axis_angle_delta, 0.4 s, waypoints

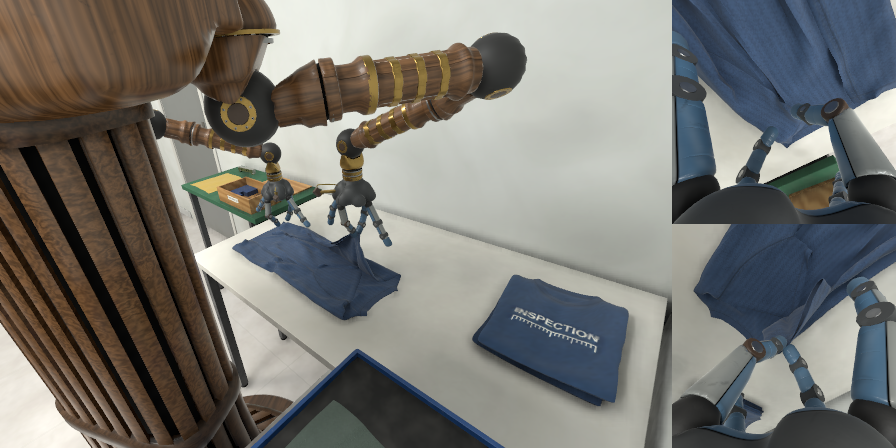R 470 -310 172, 0 0 -100, 90 -45 0, 0, tips 0 -8 180, 115 0 177, 1 11 180, -127 0 173. L 665 64 82, 1 0 -100, -95 33 -1, 34, tips 0 27 179, 142 0 161, 0 -26 179, -146 0 158. Base. Camera -422 -579 694, 83 31 -47, 31 -95 -8

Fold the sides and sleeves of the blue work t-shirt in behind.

right position: 6.4 -4.5 1.8; rotation: -0.40 -0.91 0.02 2.2; thumb: 0.0 2.7 -1.9; index: 0.1 0.0 0.0; middle: 0.0 -3.7 -2.7; ring: -0.3 0.0 -0.2
left position: -1.1 -0.3 2.2; rotation: 0.04 -0.02 -1.00 2.4; gripper: 3.3; thumb: 0.0 0.0 0.0; index: 0.5 0.0 -0.4; middle: 0.0 0.0 0.0; ring: 0.0 0.0 0.0
base: 0.0 0.0 0.0
